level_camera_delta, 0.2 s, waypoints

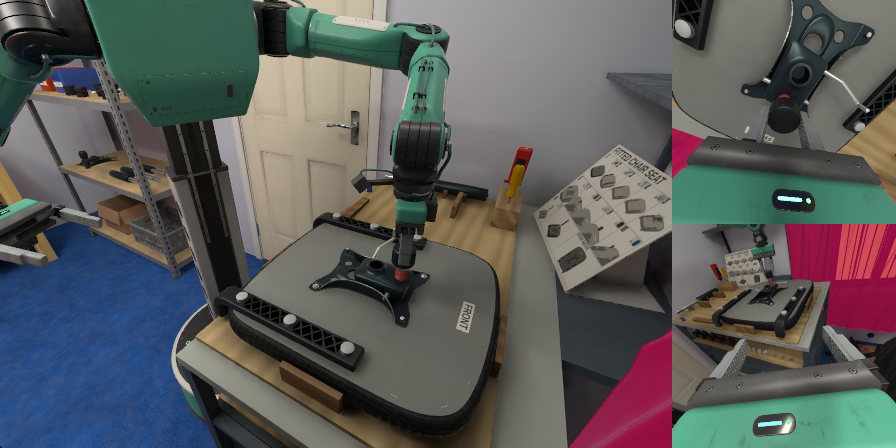R -487 295 455, 96 26 -7, -8 1 -100, 110. L 129 344 476, 0 100 0, 19 0 98, 42. Base. Camera 523, -1 51 86, 100 1 0

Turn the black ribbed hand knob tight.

R500500500 L500498500500600500490 B500500500
